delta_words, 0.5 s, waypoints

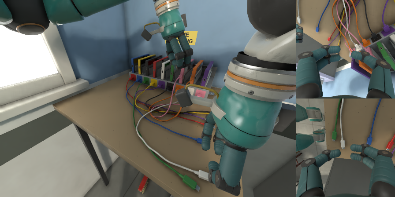R 118 203 110, -1 100 0, 38 1 92, 21, tips 0 -20 129, 12 18 130, -12 18 130. L 97 101 342, 31 95 -8, -12 13 98, 23, tips 0 21 130, 12 -19 131, -12 -19 130. Base. Head 29 32. Camera 252, 0 53 85, 100 0 0

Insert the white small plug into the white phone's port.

R right 1 down 37 near 10 ccw 2t500500500i500500500m500501500 L left 10 up 4 near 4 tipnear 1 cw 9 open 1t500500500i500500500m500500500 B500500500
